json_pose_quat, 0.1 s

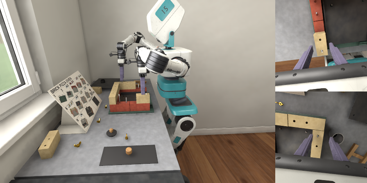R 430 -106 162, 5 -1 -100, -3 -100 0, 59. L 273 185 153, 0 0 -100, 0 -100 0, 59. Base. Camera 321 1106 521, -1 -93 -37, -100 3 -3
{"right": {"position": [0.430, -0.106, 0.162], "rotation": [0.002, 1.000, -0.013, 0.025], "gripper": 0.059}, "left": {"position": [0.273, 0.185, 0.153], "rotation": [0.001, -1.000, 0.002, 0.001], "gripper": 0.059}, "base": [0.000, 0.000, 0.000]}

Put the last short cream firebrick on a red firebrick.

{"right": {"position": [0.485, -0.124, 0.153], "rotation": [0.000, 0.998, -0.031, 0.060]}, "left": {"position": [0.273, 0.185, 0.169], "rotation": [0.002, -1.000, 0.002, 0.002]}}
